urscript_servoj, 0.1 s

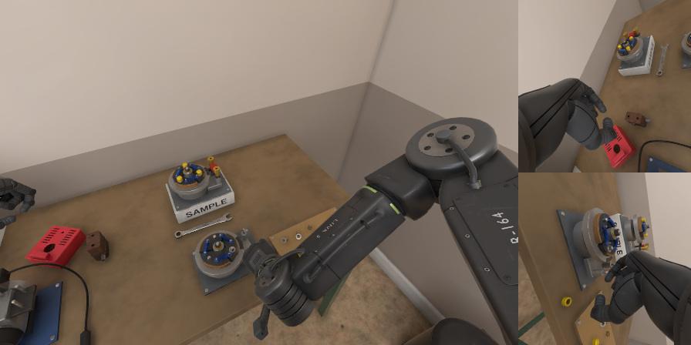R joints 94 16 -128 131 23 -79 81, 392 -24 79, 33 -32 -89, 70 72 0, 13, tips 14 21 91, 14 58 91, 5 37 63, -8 35 55, -18 34 49. L joints 119 102 -109 115 91 -64 -3, 419 432 246, 0 0 -100, -95 31 0, 4, tips 15 -27 91, 15 -51 91, 6 -36 63, -8 -34 55, -18 -33 50. Torso joints 734. Base. Camera 136 -1 609, 73 -2 -68, -3 -100 0
servoj([1.6456, 0.2751, -2.2420, 2.2849, 0.3992, -1.3826, 1.4174]) # right
rq_move(212) # right
set_thumb([0.014, 0.021, 0.091]) # right
set_index([0.014, 0.058, 0.091]) # right
set_middle([0.005, 0.037, 0.063]) # right
set_ring([-0.008, 0.035, 0.055]) # right
set_little([-0.018, 0.034, 0.049]) # right
servoj([2.0763, 1.7762, -1.9018, 2.0153, 1.5900, -1.1134, -0.0610]) # left
rq_move(244) # left
set_thumb([0.015, -0.027, 0.091]) # left
set_index([0.015, -0.051, 0.091]) # left
set_middle([0.006, -0.036, 0.063]) # left
set_ring([-0.008, -0.034, 0.055]) # left
set_little([-0.018, -0.033, 0.050]) # left
set_torso([0.734])
set_base([0.000, 0.000, 0.0000])

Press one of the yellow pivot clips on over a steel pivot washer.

servoj([1.7252, -0.0060, -2.5166, 2.2481, 0.3091, -1.4369, 1.6373]) # right
rq_move(210) # right
set_index([0.014, 0.058, 0.092]) # right
set_middle([0.005, 0.037, 0.062]) # right
set_ring([-0.008, 0.034, 0.056]) # right
servoj([2.0761, 1.7774, -1.9023, 2.0150, 1.5910, -1.1127, -0.0628]) # left
rq_move(243) # left
set_thumb([0.015, -0.028, 0.091]) # left
set_middle([0.006, -0.036, 0.062]) # left
set_little([-0.017, -0.033, 0.049]) # left
set_base([0.000, 0.000, 0.0001])
